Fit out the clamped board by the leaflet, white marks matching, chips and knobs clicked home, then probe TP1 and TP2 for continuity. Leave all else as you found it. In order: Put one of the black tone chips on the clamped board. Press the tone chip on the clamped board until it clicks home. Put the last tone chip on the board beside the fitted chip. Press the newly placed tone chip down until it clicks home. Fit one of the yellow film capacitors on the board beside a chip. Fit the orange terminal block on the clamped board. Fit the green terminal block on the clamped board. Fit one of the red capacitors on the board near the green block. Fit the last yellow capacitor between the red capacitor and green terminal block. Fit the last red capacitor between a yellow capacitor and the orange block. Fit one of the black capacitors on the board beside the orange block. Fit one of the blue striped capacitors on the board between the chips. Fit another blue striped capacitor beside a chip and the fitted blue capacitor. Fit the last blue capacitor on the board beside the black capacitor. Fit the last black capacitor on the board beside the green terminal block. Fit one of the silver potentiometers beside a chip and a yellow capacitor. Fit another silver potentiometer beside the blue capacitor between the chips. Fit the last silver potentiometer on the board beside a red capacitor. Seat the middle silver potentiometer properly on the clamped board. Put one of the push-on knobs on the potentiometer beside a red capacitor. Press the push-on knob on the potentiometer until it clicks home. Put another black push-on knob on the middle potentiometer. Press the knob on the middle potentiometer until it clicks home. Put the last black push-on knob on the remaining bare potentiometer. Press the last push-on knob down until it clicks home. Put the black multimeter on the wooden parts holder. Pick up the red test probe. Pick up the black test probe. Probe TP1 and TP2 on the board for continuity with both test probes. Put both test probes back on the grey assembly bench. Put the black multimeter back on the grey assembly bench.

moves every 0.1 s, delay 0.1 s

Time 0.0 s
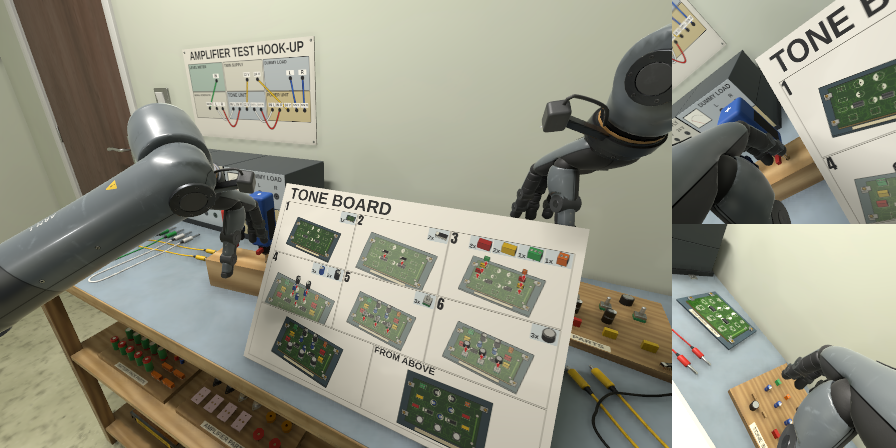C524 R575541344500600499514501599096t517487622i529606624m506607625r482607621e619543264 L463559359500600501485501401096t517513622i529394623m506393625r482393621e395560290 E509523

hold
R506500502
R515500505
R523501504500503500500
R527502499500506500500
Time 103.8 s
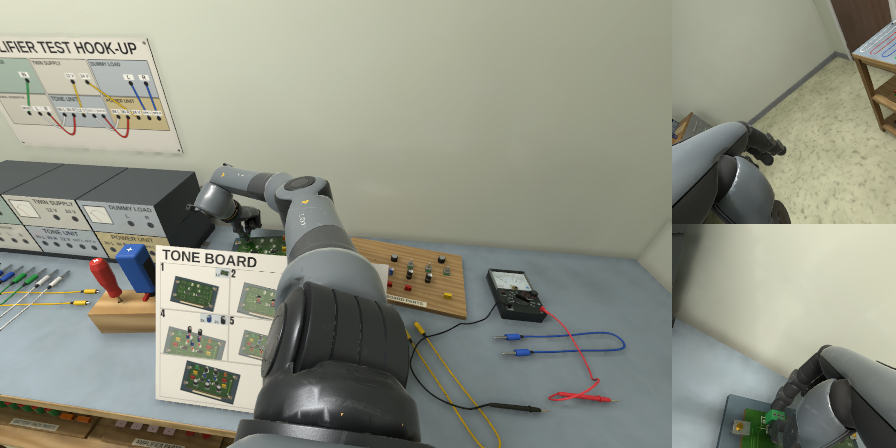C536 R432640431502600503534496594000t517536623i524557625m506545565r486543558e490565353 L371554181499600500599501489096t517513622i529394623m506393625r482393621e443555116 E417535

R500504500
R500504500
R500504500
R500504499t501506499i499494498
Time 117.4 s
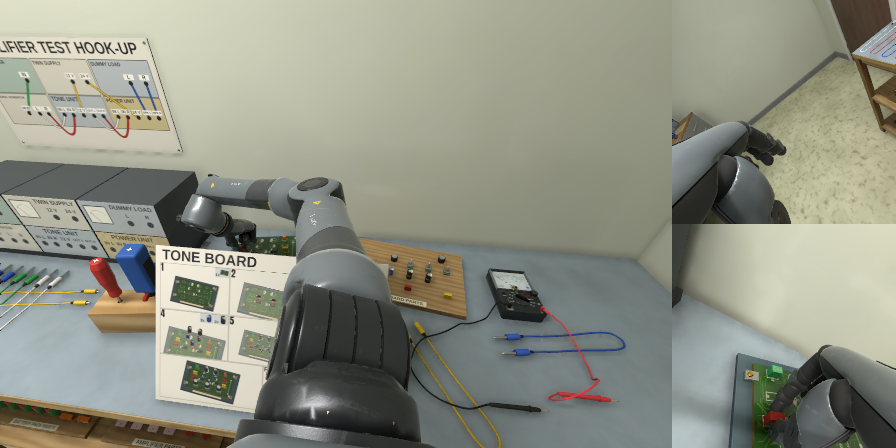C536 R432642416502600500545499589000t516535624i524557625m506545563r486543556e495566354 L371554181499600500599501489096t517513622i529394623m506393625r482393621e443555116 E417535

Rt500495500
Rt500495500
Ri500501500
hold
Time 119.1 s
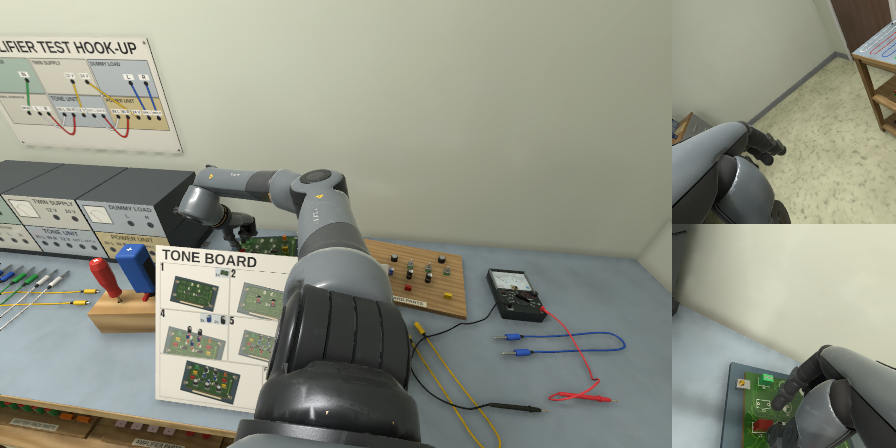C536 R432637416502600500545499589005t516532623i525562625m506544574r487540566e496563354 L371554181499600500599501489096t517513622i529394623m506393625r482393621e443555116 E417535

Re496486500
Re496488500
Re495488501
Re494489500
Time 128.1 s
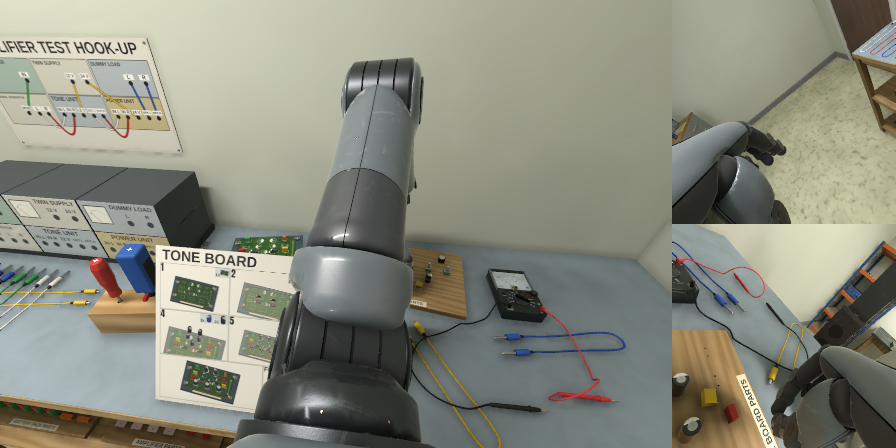C536 R536632379503600497529496404000t517543621i524554622m506545564r486543557e517522345 L371554181499600500599501489096t517513622i529394623m506393625r482393621e443554116 E417535

R466500510500519500500t500498502i500501502
R474500508501515500500t500503500i500496500
R488501504t500503500i499495500m500500501
R498500501500501501500t500501500i500495500
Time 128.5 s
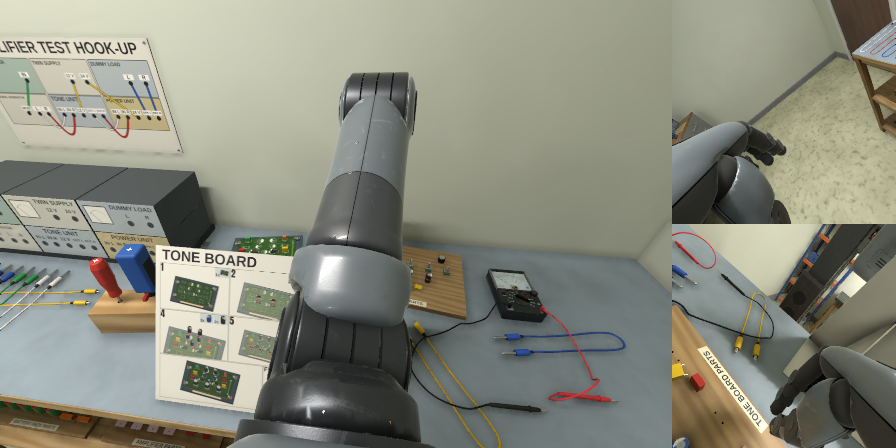C536 R522631383503600496503496400000t517540624i524556625m506544574r487540566e516525347 L371554181499600500599501489096t517513622i529394623m506393625r482393621e443554116 E417535

Rt501505499i500494498m500500499r500500499
Rt501512496i499489495m500500497r500500497
Ri499489495
Rt501505499i500496499m500500497r500500497
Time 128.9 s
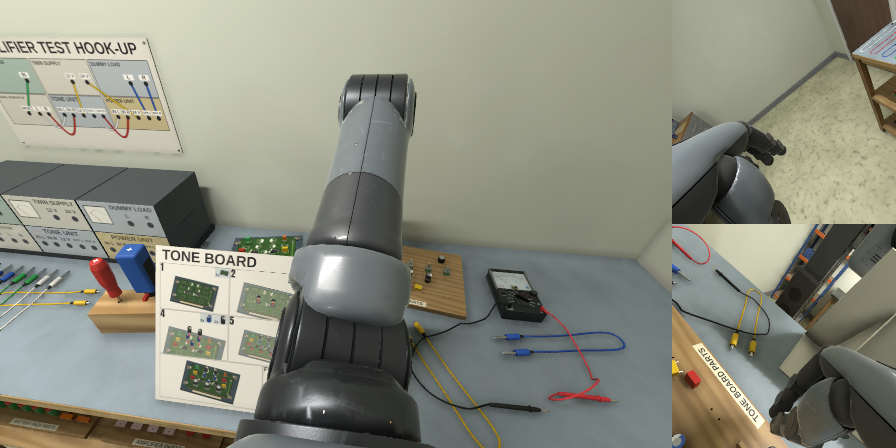C536 R521631383502600496502496400000t516542624i524552625m506544574r487540565e516525347 L371554181499600500599501489096t517513622i529394623m506393625r482393621e443554116 E417535

R502500500500499500500t502503499i500498499
R507499500500495500500t501496500i500503500m500499500r500500501
R513499499499491501500t501488500i501511500m500500503r500500503
R519499499499487501500t500484500i501514500m500500504r500500504
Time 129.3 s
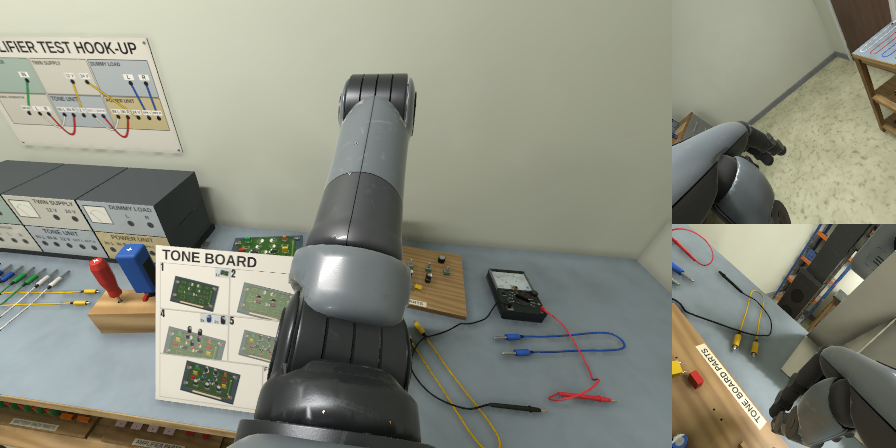C536 R523631383502600496505496400000t516542623i524553625m506544571r487540563e516525347 L371554181499600500599501489096t517513622i529394623m506393625r482393621e443554116 E417535

R523499499499483501500t501487500i501511500
R525499499499482502500
R526500499498481502500
R526501499498481501500
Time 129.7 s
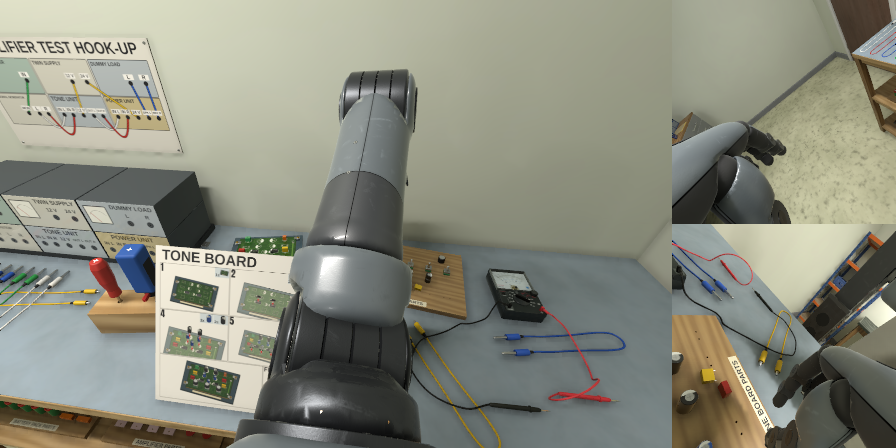C536 R532631383500600495528495404011t517527623i525566625m506544575r487540567e516524346 L371554181499600500599501489096t517513622i529394623m506393625r482393621e443554116 E417535

R526502499499481501500
R526503499499482501500
R525503499498482501500
R523504499498482500500
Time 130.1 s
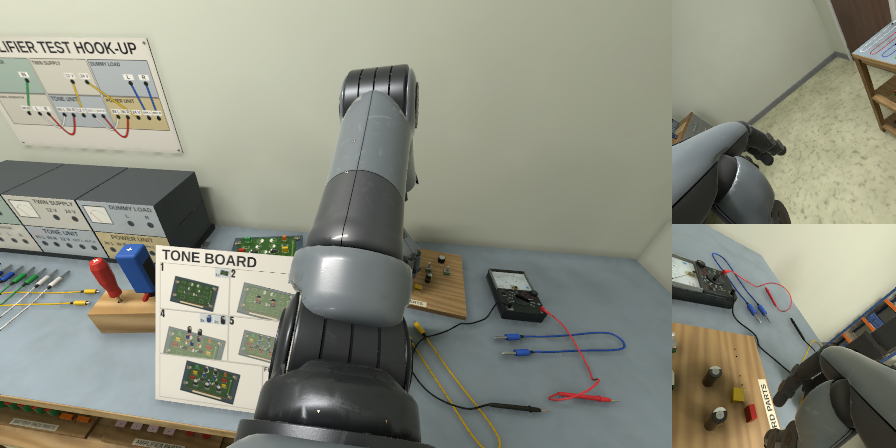C536 R543632382499600493553495416012t517527623i525566625m506544575r487540567e516523346 L371554181499600500599501489096t517513622i529394623m506393625r482393621e443554116 E417535

R519506499499485500500
R513510500499491500500
R507512500500496500500
R502508500
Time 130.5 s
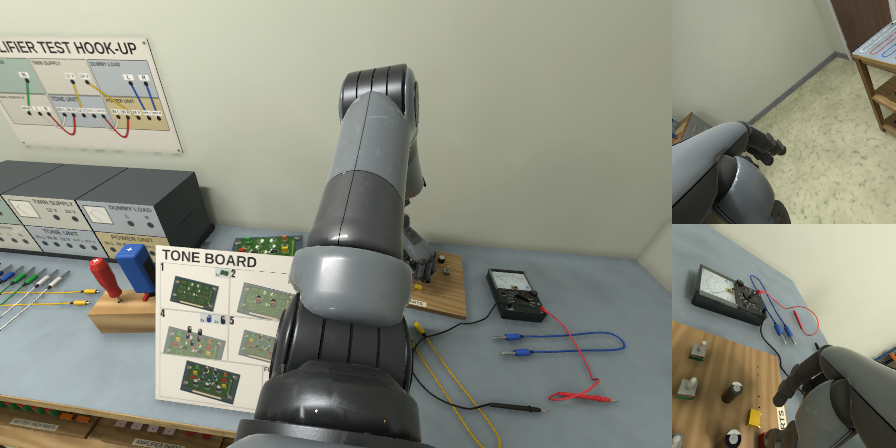C536 R552635382500600491570493429012t517527623i525566625m506544575r487540567e516524346 L371554181499600500599501489096t517513622i529394623m506393625r482393621e443554116 E417535

hold
R499500500500500500500
R500499500
hold
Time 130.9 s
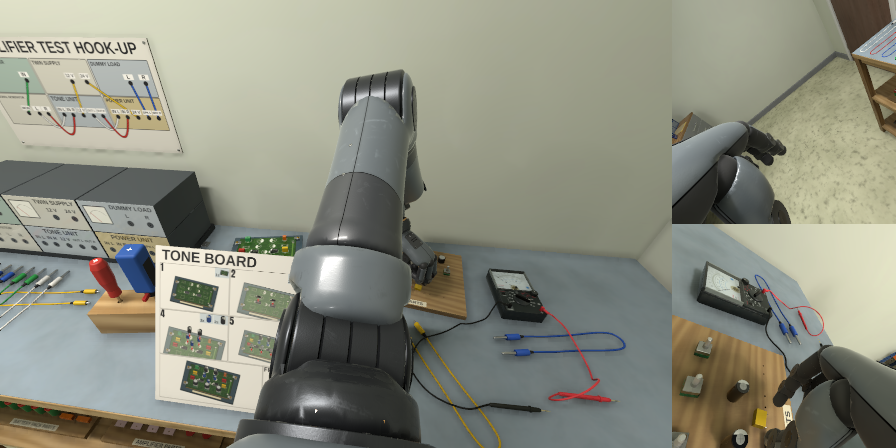C536 R552637382500600491571493430012t517527623i525566625m506544575r487540567e516525347 L371554181499600500599501489096t517513622i529394623m506393625r482393621e443554116 E417535

R501502500
R503507498500501500500
R505511498500502500500
R503513498
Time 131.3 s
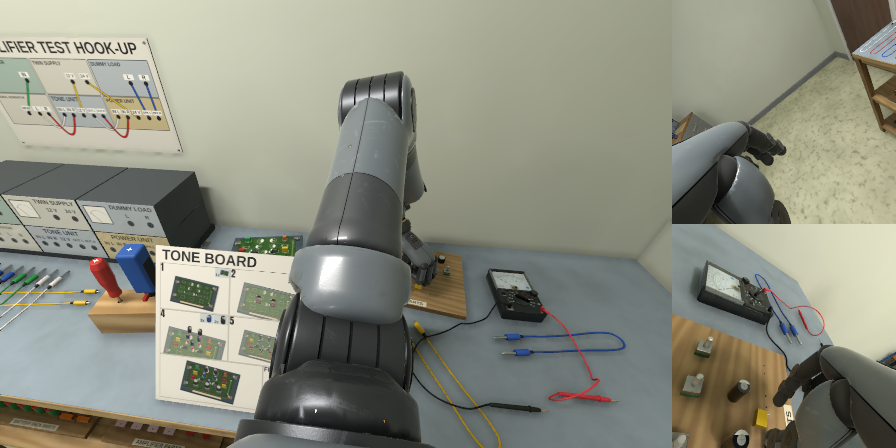C536 R553638382500600491571494430012t517527623i525566625m506544575r487540567e516526347 L371554181499600500599501489096t517513622i529394623m506393625r482393621e443554116 E417535

R501511499
R500509500
R500505500
hold
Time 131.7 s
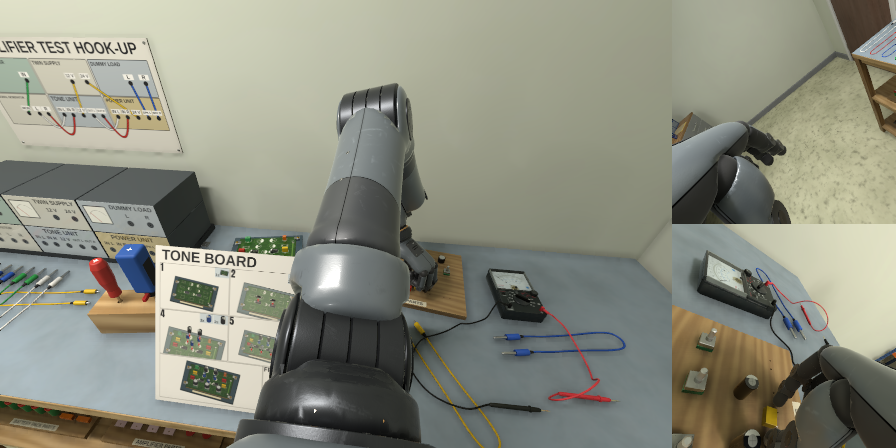C536 R554643381500600491570493429012t517527623i525566625m506544575r487540567e516530349 L371554181499600500599501489096t517513622i529394623m506393625r482393621e443554116 E417535

hold
hold
R501502500500500502500t500504500i500496500
R501501499502500503500
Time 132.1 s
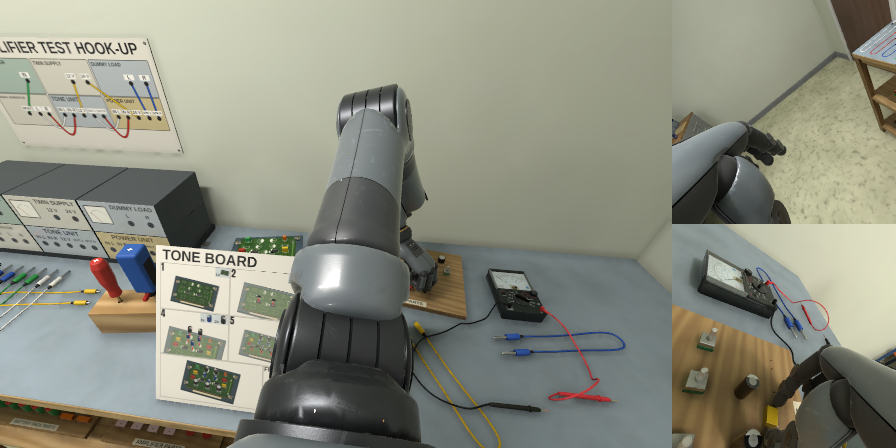C536 R554643382500600491570494429012t517527623i525566625m506544575r487540567e516530349 L371554181499600500599501489096t517513622i529394623m506393625r482393621e443554116 E417535

Rt500504500i500495500
Rt500504500i500495500
Rt500504500i500495500
Rt501500500i500499500
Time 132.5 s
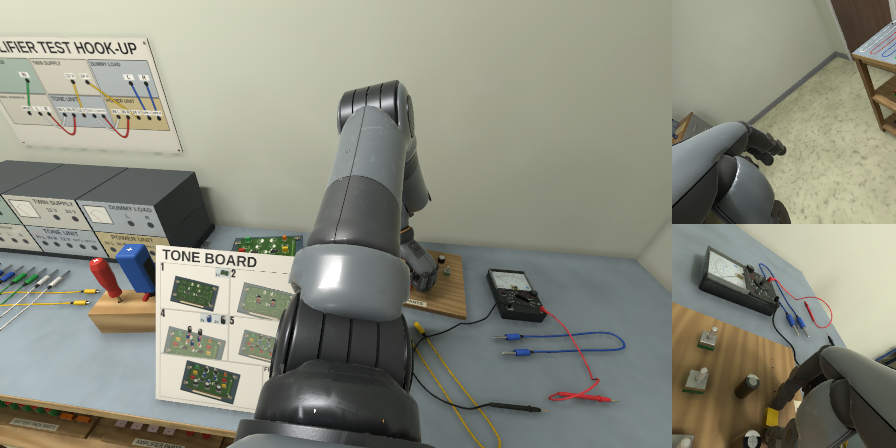C536 R554643381497600494570497428006t517530623i525561625m506544575r487540567e516529349 L371554181499600500599501489096t517513622i529394623m506393625r482393621e443554116 E417535

R500500500t501504499i500496498m500500499r500500499
R501498500t501508498i500493497m500500497r500500497
R503495499
R510495495m500500497r500500497
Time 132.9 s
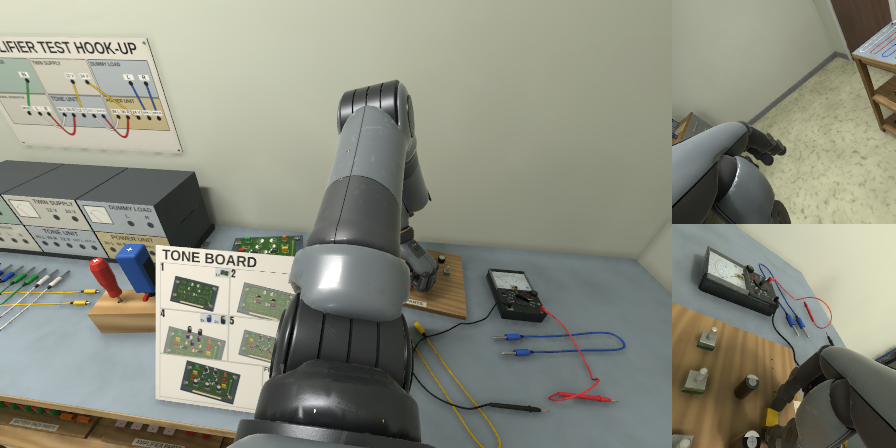C536 R554643381497600493570497428005t517530623i525559624m506544574r487540566e516529348 L371554181499600500599501489096t517513622i529394623m506393625r482393621e443554116 E417535

R516497491500499500500i499493498m500500497r500500497
R515498490500495501500m500500497r500500497
R511499492500491501500m500500497r500500497
R511499490500487500500t501504499i500496499m500500497r500500497
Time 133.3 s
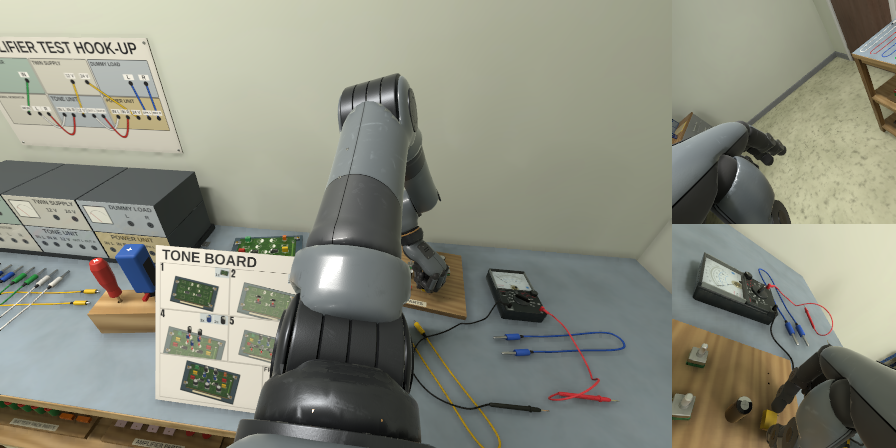C536 R559642378497600493572498431000t517534623i524555623m506544570r487540562e516526347 L371554181499600500599501489096t517513622i529394623m506393625r482393621e443554116 E417535

R512500488500483499500t500502500m500500497
R513499488500481500500t499499502i500502503m500500507r500500507
R513499487500481500500t499500502
R513499487500481500500t499501501i500500501
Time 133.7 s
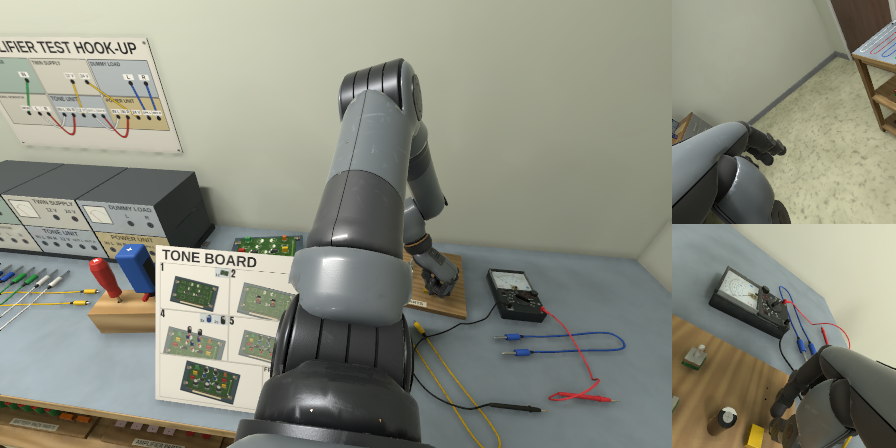C536 R564642374498600493586498450000t517538622i524553623m506544568r487540560e517522345 L371554181499600500599501489096t517513622i529394623m506393625r482393621e443554116 E417535

R513500487500481500500t500505500i500496500
R513500487500482500500t500502499i500497499
R513500487500482500500t501505499i500494498m500500499r500500499e502493495
R513500487501481500500t501509497i499490496m500500497r500500497
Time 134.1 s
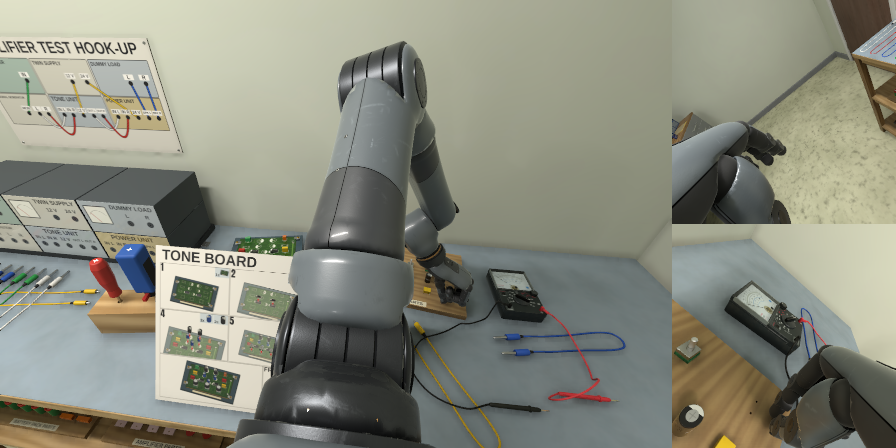C536 R570642368500600493597498476000t517540624i524553626m506544575r487540567e516518343 L371554181499600500599501489096t517513622i529394623m506393625r482393621e443554116 E417535

R513500487501482500500t501507498i500495498
R513499488500483499500t501505499i500501500m500500497r500500497
R510500490500485499500r500501498
R507502493500490500500t501504499m500499500r500501500
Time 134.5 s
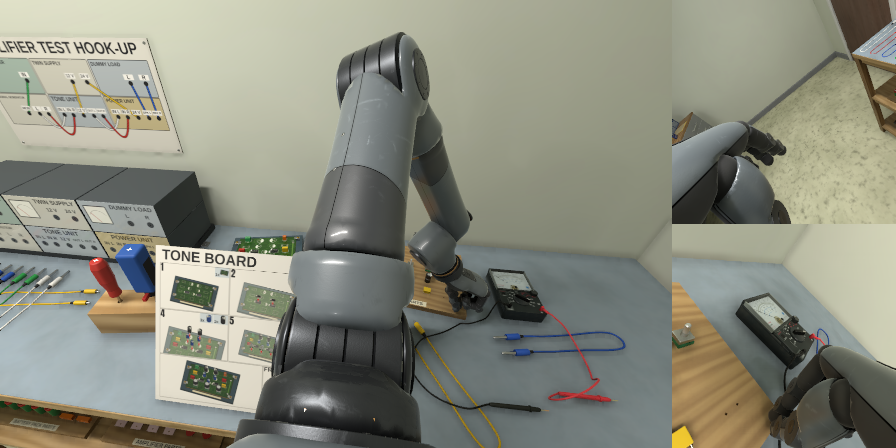C536 R576641363503600494600498503000t516539624i524548624m506544572r487540564e516517342 L371554181499600500599501489096t517513622i529394623m506393625r482393621e443554116 E417535

R505503495500494500500t501504499m500500501r500500501
R502502497500497500500i500501500m500500502r500500502
hold
Rr500500501
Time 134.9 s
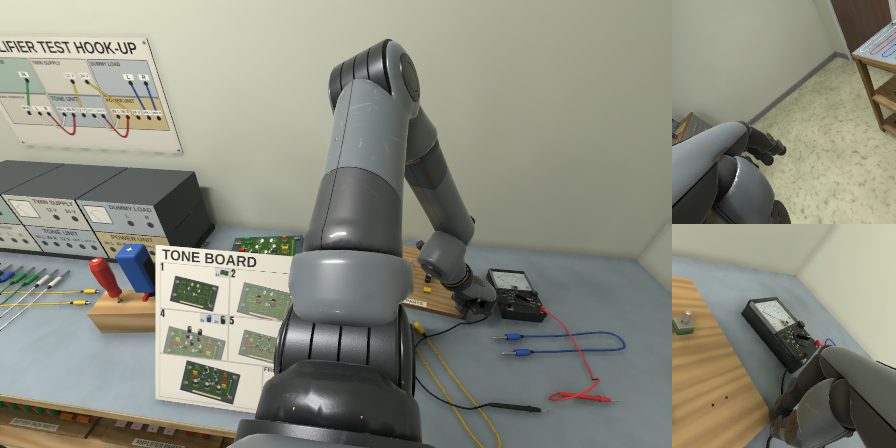C536 R579642360503600495599498514000t516539624i524549624m506544572r487541564e514518344 L371554181499600500599501489096t517513622i529394623m506393625r482393621e443554116 E417535

hold
hold
Ri500501500
hold
hold
Rt500503499
Ri500502500
hold
hold
Ri500501500
hold
hold
hold
hold
hold
hold
hold
hold
hold
hold
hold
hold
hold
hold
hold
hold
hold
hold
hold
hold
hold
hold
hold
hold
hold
Ri500502500
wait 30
R499493502500501500500t500501499i500503500
R497487504499503500500t501495500i501510502
